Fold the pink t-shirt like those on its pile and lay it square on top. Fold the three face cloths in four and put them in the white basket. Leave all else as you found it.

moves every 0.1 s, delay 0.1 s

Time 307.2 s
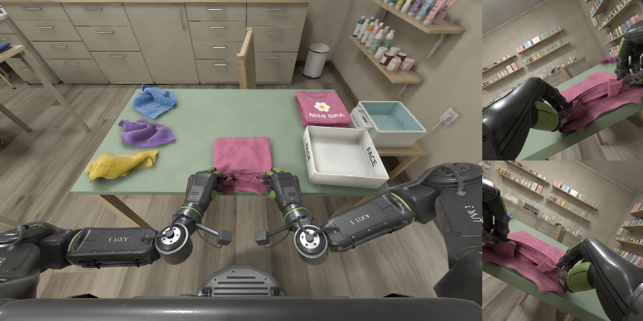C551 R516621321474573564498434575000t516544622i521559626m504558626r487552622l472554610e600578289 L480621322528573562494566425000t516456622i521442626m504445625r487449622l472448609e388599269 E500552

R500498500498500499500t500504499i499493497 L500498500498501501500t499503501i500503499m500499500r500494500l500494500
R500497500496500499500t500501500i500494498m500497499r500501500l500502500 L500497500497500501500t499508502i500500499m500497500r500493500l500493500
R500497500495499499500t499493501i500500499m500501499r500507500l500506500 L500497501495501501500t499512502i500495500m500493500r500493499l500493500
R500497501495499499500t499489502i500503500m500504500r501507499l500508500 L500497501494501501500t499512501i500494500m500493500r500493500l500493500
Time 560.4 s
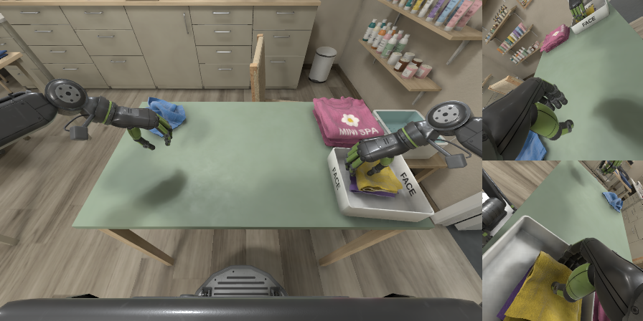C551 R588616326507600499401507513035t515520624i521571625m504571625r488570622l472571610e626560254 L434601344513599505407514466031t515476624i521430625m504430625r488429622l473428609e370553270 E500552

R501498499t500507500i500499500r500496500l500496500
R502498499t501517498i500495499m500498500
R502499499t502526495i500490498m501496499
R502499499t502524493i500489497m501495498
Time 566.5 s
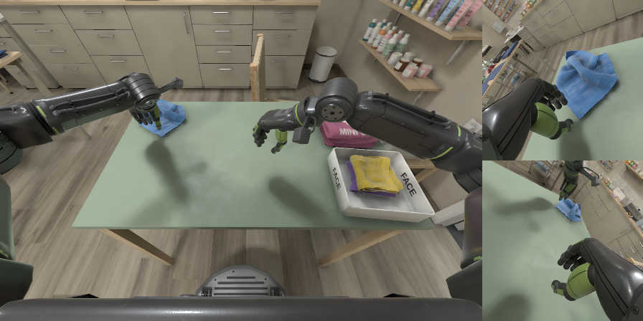C551 R514597337494600505419492558030t515524624i521569625m504569625r488570622l472572610e605563288 L420610378495600505566507425028t515474624i521431625m504431625r488431622l473428609e392552296 E500552

R490501501 L500503503500493500500e511498509
R493501500e496500504 L500502502500495500500
R497500499e498497502
L500498499500499500500
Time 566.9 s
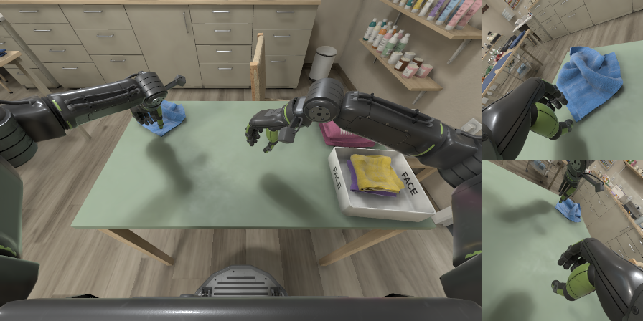C551 R509598338494600504420492559030t515524624i521569625m504569625r488570622l472572610e601564291 L420611380495600504574506433029t515475624i521431625m504431625r488431622l473428609e396551299 E500552

R500500499500501501500
hold
hold
L500507502
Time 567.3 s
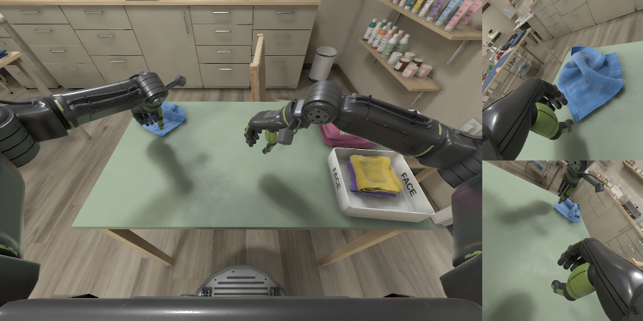C551 R509599338493600504420492560030t515524624i521569625m504569625r488570622l472572610e601564291 L420612380495600504575506434029t515475624i521431625m504431625r488431622l473428609e397552299 E500552

L500515504500499500500
L500518504500498500500
L500518504500498500500
L500518504
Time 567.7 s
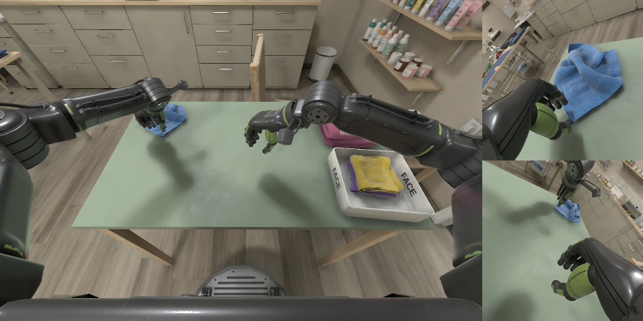C551 R509599338493600505420492560030t515524624i521569625m504569625r488570622l472572610e601564291 L420616382495600504575506434029t515475624i521431625m504431625r488431622l473428609e399555301 E500552

L499516504500499500500
L499509502
hold
hold
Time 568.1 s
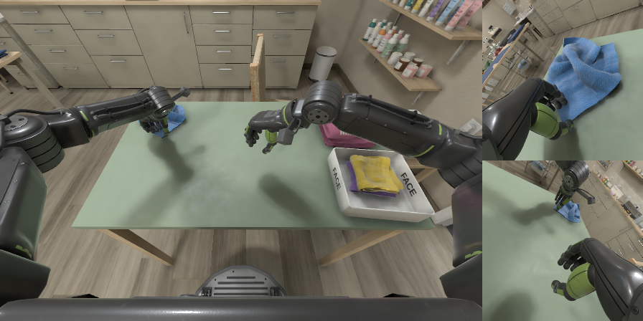C551 R509599338493600505420492560030t515524624i521569625m504569625r488570622l472572610e601564291 L419624384495600503577506436029t515475624i521431625m504431625r488431622l473428609e401558302 E500552

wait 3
L500499499
L500500499
L500501499
L500501499
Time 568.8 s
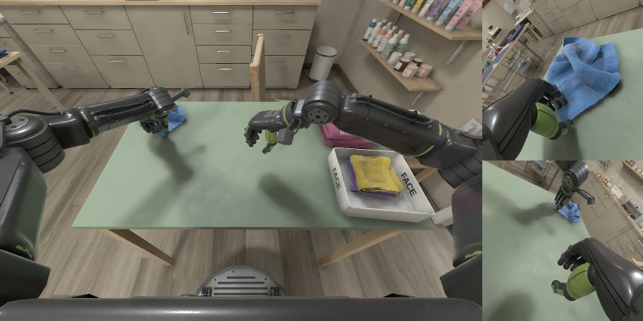C551 R509599338493600505420492560030t515524624i521569625m504569625r488570622l472572610e601564291 L419625384495600503577506436029t515475624i521431625m504431625r488431622l473428609e401559302 E500552

L500501499
L500501499
hold
L501500499
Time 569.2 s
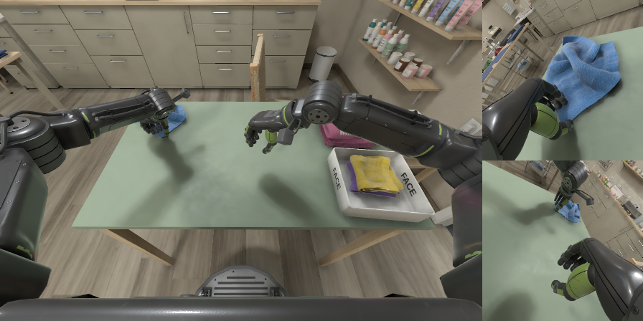C551 R509599338493600505420492560030t515524624i521569625m504569625r488570622l472572610e601564291 L419626384495600503577506436029t515475624i521431625m504431625r488431622l473428609e402559302 E500552

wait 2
L500499499
Lt501495499i500502499m500501499r500505500l500506500
L499500500t501486497i500507499m500504499
Lt502477493i500511497m500506498
L500500499t502478492i500511497m500506498
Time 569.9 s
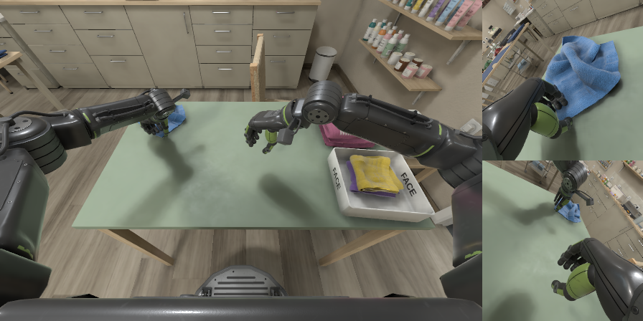C551 R509599338493600505420492560030t515524624i521569625m504569625r488570622l472572610e601564291 L419626384495600503577506436023t515471623i521433625m504432625r488435622l472433609e402559302 E500552

Lt501488496m500505499r500503500l500503500
L500501499t500499500i500503500m500502500
Lt500503502i500501501m500501501r500503500l500503500
Lt499505503i500500501m500500501r500502500l500502500
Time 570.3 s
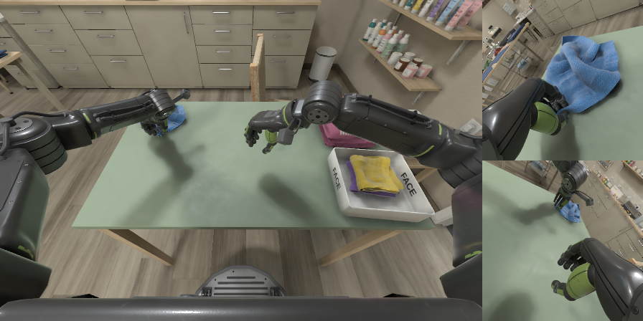C551 R509599338493600505420492560030t515524624i521569625m504569625r488570622l472572610e601564292 L419626384495600504577506436004t516457620i521440624m504438624r488439622l472437609e402560302 E500552

Lt499506503r500503500l500502500
Lt499505502i500499501l500503500
L500501499t500504501m500500501l500501500
Lt500504501i500498501m500499501r500498500l500498500
L499502499t500502501m500498501r500500499l500500499
L499502500t500496499i499500500m500499500r500501500l500501500
L499501500500499499500t501491498i500502500m500501500
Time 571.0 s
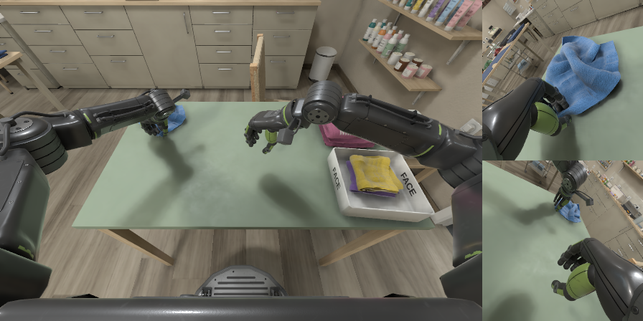C551 R509599338493600505420492560030t515524624i521569625m504569625r488570622l472572610e601564292 L419626384495600504577506436011t515466624i521440624m504438624r488441621l472439609e402560302 E500552

hold
L499501499500500500500t501489497i500505499m500502500
Lt501483493i500508497m500504499r500501500l500501500
L499501499t502481492i500510497m500505499
Lt502481492r500502500l500502500
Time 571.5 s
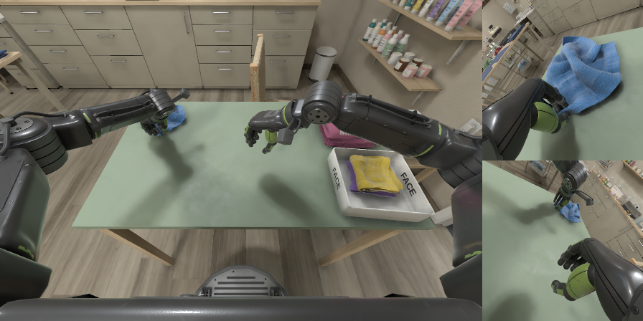C551 R509599338493600505420492560030t515524624i521569625m504569625r488570622l472572610e601564292 L418626385495600504577506436003t516459622i521442624m504441624r488443622l472441609e402560302 E500552

L499501500
L499501500t502481491i499511496m500505498l500502500
Lt501480491r500501500
L499501499r500501500
hold
Li499512496
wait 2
L500492496r500501500l500501500
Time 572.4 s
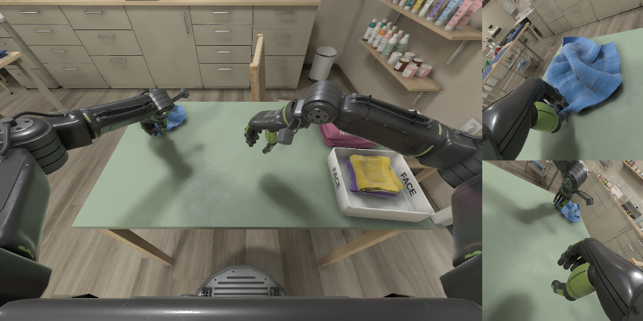C551 R509599338493600505420492560030t515524624i521569625m504569625r488570622l472572610e601564292 L418626385496600504577506436002t516459623i521442625m504442624r488445622l472443609e402560302 E500552

L501484493
L502479492m501505499
L502479492499500499500
L501486495t502479491
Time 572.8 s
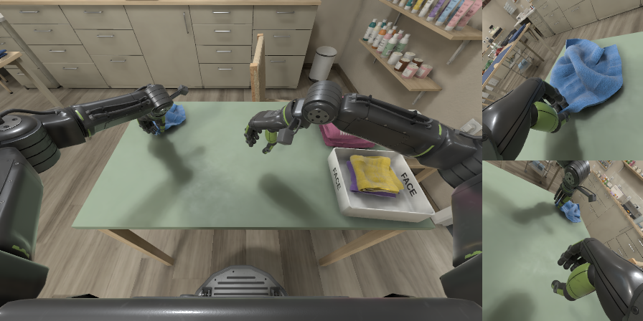C551 R509599338493600504420492560030t515524624i521569625m504569625r488570622l472572610e601564291 L419622383495600504577506436002t516459623i521442625m504442624r488446622l472444609e400557301 E500552

L501494498500500500500i499513495m500505498
hold
Lm500506498r500501500l501501500
L500499499
